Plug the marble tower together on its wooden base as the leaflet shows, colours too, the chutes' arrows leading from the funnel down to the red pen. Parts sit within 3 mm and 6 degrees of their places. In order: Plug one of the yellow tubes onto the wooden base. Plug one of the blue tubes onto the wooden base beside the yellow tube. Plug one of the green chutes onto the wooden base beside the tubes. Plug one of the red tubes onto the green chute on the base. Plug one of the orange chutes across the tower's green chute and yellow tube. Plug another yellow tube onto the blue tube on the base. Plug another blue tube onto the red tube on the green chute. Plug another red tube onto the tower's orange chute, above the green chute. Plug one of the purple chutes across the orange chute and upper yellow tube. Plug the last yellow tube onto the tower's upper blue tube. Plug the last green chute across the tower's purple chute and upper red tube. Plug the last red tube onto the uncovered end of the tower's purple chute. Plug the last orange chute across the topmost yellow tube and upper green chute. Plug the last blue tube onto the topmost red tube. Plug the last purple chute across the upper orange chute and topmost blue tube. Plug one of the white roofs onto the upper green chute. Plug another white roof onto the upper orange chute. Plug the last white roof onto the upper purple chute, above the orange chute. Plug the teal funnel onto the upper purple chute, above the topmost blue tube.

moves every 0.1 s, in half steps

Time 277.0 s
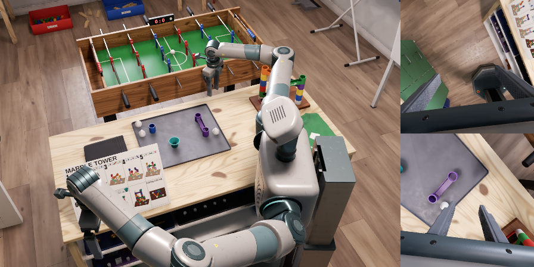C546 R505858664500600500555500583054e586786638 L419783409500600500502500600128e486731359

R350544444501494502500
R349544445
R349544445501494502500
R349544445501494502500
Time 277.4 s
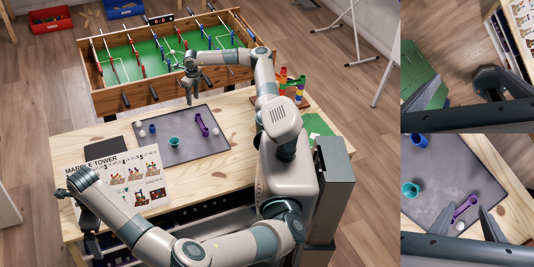C546 R478866656500600500553500585054e561788641 L419783409500600500502500600128e486731359

R349542445501494502500e346520481
R349542445501494502500e343520470
R349542445501494502500
R349544447501494502500
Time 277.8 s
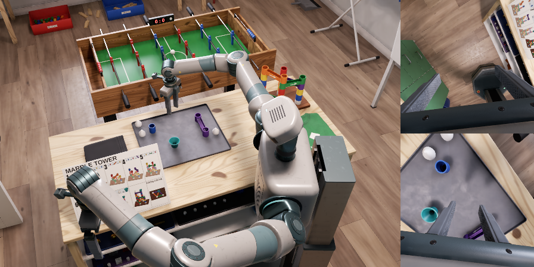C546 R451874647500600499549500587054e535792637 L419783409500600500502500600128e487731358

R359550448
R375554454501496502500
R413550467
R448542481
